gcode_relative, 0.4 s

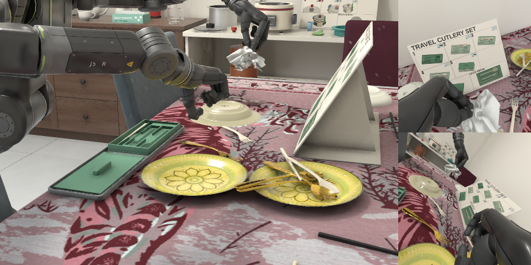R 461 -254 888, 21 27 -94, 58 74 34, 9, tips 18 30 106, 18 64 108, 7 44 74, -10 41 66, -22 39 60. L 577 148 952, -12 -39 -91, -96 28 1, 0, tips 16 -41 125, 24 -51 126, 5 -46 125, -10 -43 56, -22 -42 51. Base. Camera 479 -1302 1197, -3 95 -32, 100 3 -1

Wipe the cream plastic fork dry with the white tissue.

T1 G91 G1 X-0.1 Y0.0 Z0.0 A0.0 B0.0 C0.0 S8.2
T2 G91 G1 X1.6 Y2.9 Z1.9 A-0.7 B0.0 C-1.0 S0.0
